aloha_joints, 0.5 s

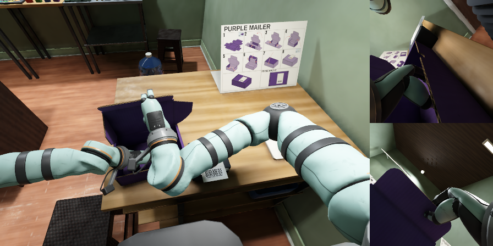R joints 69 27 -83 125 9 -132 135, 450 24 1075, 90 10 -42, 42 4 91, 0, tips 13 34 103, 17 46 104, 4 45 105. L joints 60 55 -82 120 52 -43 21, 391 72 836, 25 2 -97, -18 98 -3, 41, tips 13 -14 104, 17 -68 105, 3 -68 105. Torso joints 266. Base. Head -10 46. Camera 119 -12 1387, 61 -12 -78, -17 -99 2
[1.054, 0.961, -1.433, 2.087, 0.907, -0.747, 0.358, 0.51, 0.013, -0.014, 0.104, 0.017, -0.068, 0.105, 0.003, -0.068, 0.105, 1.209, 0.469, -1.441, 2.176, 0.152, -2.296, 2.350, 0.00, 0.013, 0.034, 0.103, 0.017, 0.046, 0.104, 0.004, 0.045, 0.105, 0.266, 0.000, 0.000, 0.000, -0.173, 0.802]

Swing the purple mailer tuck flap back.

[1.049, 0.948, -1.447, 2.063, 0.898, -0.736, 0.355, 0.59, 0.016, -0.011, 0.105, 0.020, -0.075, 0.105, 0.003, -0.068, 0.105, 1.159, 0.438, -1.592, 2.053, -0.087, -2.324, 2.467, 0.00, 0.014, 0.046, 0.098, 0.017, 0.034, 0.100, 0.004, 0.036, 0.101, 0.265, 0.000, 0.000, 0.000, -0.173, 0.801]
